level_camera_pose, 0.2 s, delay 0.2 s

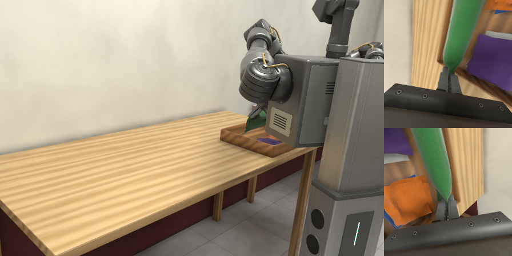R 470 388 1781, -47 76 44, -56 -64 52, 4. L 313 388 1612, -47 77 44, 56 64 -52, 3. Base. Camera 1346, 2 28 96, 100 -7 0
R617597695453576544444436552004 L578597653453577544556564448003 B500500500

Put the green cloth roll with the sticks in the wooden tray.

R617603696453576544444435552000 L578603654453576544556564448005
